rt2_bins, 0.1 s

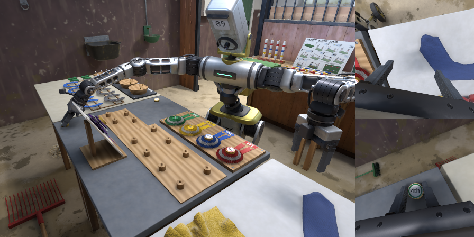R 636 -594 22, 59 -29 -75, -44 -90 0, 34. L 412 429 131, 1 0 -100, 65 76 1, 95. Base. Camera 1080 432 537, -72 -53 -45, -59 81 0

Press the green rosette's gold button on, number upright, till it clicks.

0 127 130 141 128 128 128 255 128 128 128 128 128 128 35 128 128 128
